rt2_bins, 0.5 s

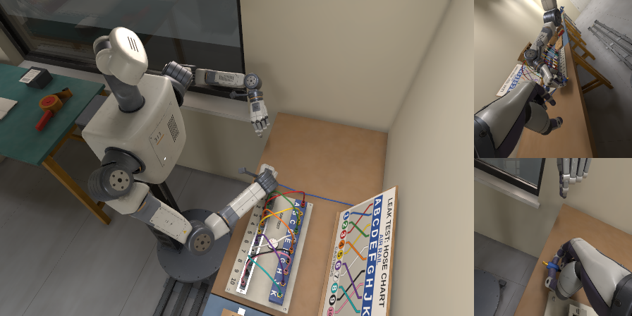R 388 160 20, -28 3 -96, 8 100 1, 0, tips 18 35 106, 19 57 108, 6 43 68, -10 40 61, -21 39 55. L 345 348 119, 32 -20 -93, -20 94 -27, 16, tips 15 -25 125, 15 -68 126, 6 -44 74, -10 -40 66, -22 -39 60. Base. Camera 606 -537 1203, -24 54 -81, 95 30 -8

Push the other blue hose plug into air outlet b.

0 137 137 198 140 63 144 255 128 128 127 129 128 127 128 128 125 128 129 125 128 128 127 182 133 127 119 146 144 213 128 128 128 128 128 128 128 128 128 128 128 128 128 128 128 128 128 128
